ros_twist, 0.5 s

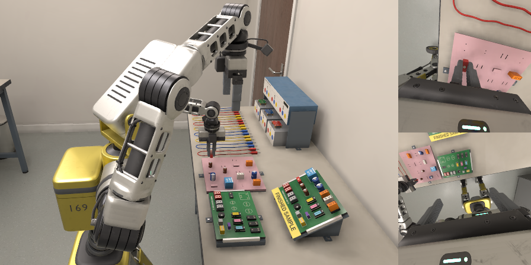R 337 52 476, 0 0 -100, 0 -100 0, 110. L 358 458 58, 1 0 -100, 100 -4 1, 11. Base. Camera 149 -753 793, 11 88 -46, 99 -12 1

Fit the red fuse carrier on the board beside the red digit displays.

right_twist: {linear: {x: 0.000, y: 0.000, z: 0.000}, angular: {x: 0.00, y: 0.00, z: 0.00}}
right_gripper: {position: 0.110}
left_twist: {linear: {x: 0.041, y: -0.267, z: 0.015}, angular: {x: 0.00, y: 0.00, z: 0.00}}
left_gripper: {position: 0.000}
cmd_vel: {linear: {x: 0.000, y: 0.000}, angular: {z: 0.000}}
